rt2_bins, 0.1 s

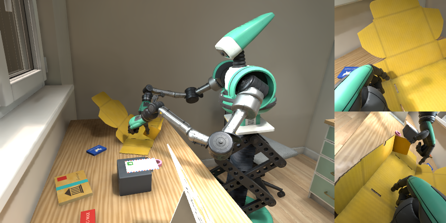R 555 -122 16, 0 0 -100, -1 100 0, 58, tips 16 -3 124, 15 97 125, 6 44 74, -10 40 66, -22 39 59. L 575 111 53, -3 -41 -91, -100 5 1, 57, tips 16 2 124, 15 -96 126, 6 -44 74, -9 -41 66, -21 -39 59. Base. Camera 407 1105 495, 2 -95 -31, -100 -3 5

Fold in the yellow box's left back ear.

0 128 128 128 128 128 128 106 128 128 128 128 128 128 128 128 128 128 128 128 128 128 128 132 138 127 128 128 128 104 127 128 128 128 128 128 128 128 128 128 128 128 128 128 128 128 128 128
